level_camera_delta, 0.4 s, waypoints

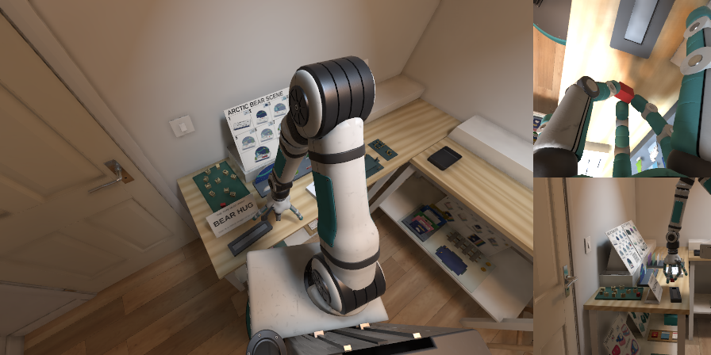R 48 820 377, 0 100 0, -1 0 100, 18, tips 0 -17 147, 100 -32 140, 11 16 148, -8 11 146, -100 -33 139. Base. Camera 1703, 0 83 57, 100 0 0

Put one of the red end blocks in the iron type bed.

R456496462499473500485t500506498i501500499m495493496r501499500l500500500 B500500500
